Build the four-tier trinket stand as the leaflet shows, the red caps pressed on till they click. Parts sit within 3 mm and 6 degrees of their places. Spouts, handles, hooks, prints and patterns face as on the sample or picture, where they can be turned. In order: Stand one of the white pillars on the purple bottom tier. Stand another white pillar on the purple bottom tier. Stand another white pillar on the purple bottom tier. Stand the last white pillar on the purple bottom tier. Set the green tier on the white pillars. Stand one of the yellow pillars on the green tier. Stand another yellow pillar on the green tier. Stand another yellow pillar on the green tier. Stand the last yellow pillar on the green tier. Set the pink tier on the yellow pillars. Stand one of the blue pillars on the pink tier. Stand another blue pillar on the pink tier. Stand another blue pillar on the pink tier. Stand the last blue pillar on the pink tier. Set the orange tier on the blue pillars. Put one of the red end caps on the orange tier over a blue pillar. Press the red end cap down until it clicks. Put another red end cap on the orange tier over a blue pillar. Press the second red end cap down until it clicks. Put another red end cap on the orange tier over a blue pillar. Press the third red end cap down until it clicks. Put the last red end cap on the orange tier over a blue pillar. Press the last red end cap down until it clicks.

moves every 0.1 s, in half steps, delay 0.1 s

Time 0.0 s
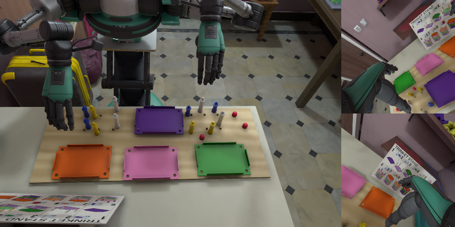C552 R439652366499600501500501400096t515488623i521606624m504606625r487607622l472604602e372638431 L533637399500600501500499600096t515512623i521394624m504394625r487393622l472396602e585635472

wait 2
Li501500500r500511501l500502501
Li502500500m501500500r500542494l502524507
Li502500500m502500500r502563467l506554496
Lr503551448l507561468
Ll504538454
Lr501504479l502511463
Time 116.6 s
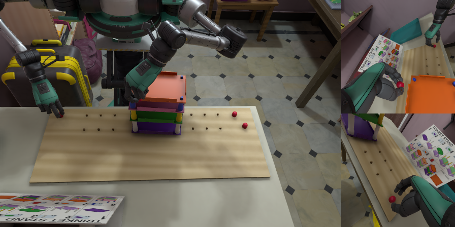C552 R400707409499600500552500414028t515525624i524569626m506568625r490541566l479539559e333638490 L483653386500600500584500555012t514468624i523441626m506440625r490458556l478458551e565643442

L471512537502508500500
L487526516
L497522506500504502500
hold
L502500500502500500500
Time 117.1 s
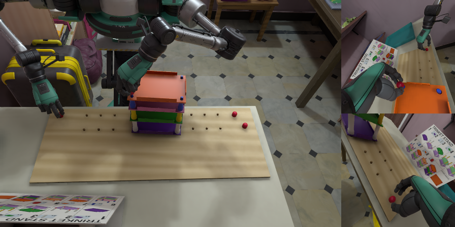C552 R400707409499600500552500414028t515525624i524569626m506568625r490541566l479539559e333638490 L478656393499600500587500550012t514468624i523441626m506440625r490458556l478458551e565644442

hold
hold
L500500500
L500502498
L501506496
L500508498502500502500t500487496m500505498r500499499
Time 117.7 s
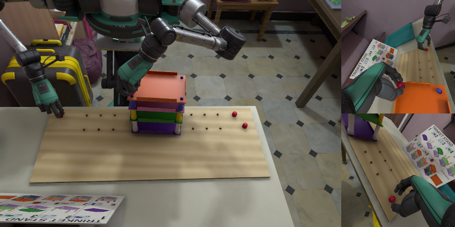C552 R400707409499600500552500414028t515525624i524569626m506568625r490541566l479539559e333638490 L478656393499600501586500550012t514468624i523441626m506440625r490458556l478458551e565645442

L500510500
L500510500500500500500
L500510500
L500510500
L500510500
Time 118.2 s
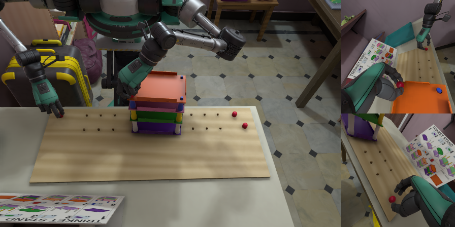C552 R400707409499600500552500414028t515525624i524569626m506568625r490541566l479539559e333638490 L478659392499600502586500550012t514468624i523441626m506439625r490457556l478458551e565646442

L502510500
L502508500
L500498500
L500498500
hold
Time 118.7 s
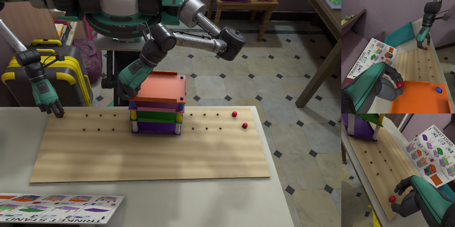C552 R400707409499600500552500414028t515525624i524569626m506568625r490541566l479539559e333638490 L478660392499600502586500550012t513467624i523441626m506439625r490457556l478458551e565647443

hold
hold
hold
Lt501491497i499505498m500505498
Lt500497499i500502499m500502499
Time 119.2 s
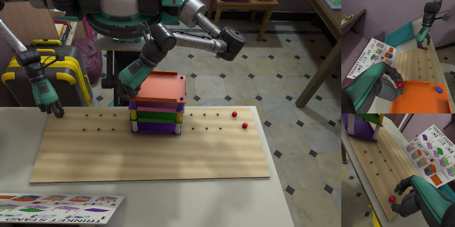C552 R400707409499600500552500414028t515525624i524569626m506568625r490541566l479539559e333638490 L478660392499600502586500550012t513467624i523441626m506439625r490457556l478458551e565647443

L500498500t500501500i500499500m500499500
Lt500501500i500498500m500498500
Lt500501500i500498500m500498500
Lt500502500i500497500m500498500
Lt500505500i500493500m500494500r500501501l500501501
